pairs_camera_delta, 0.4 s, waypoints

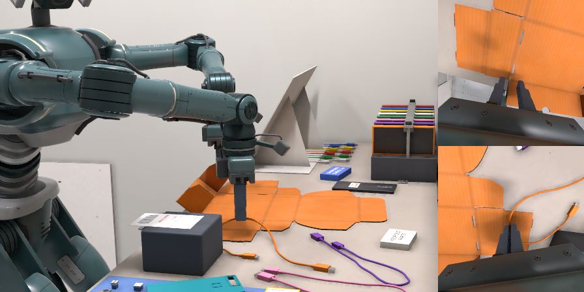R 43 134 1363, 3 98 17, 8 17 -98, 3. L 10 63 1661, 4 98 18, -20 19 -96, 26. Base. Camera 432, -3 -98 -19

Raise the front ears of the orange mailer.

R: position x=+0 y=+0 z=+0 grip=+1 | L: position x=-17 y=+0 z=+5 rotation rx=+0.2 ry=+0.0 rz=+0.2
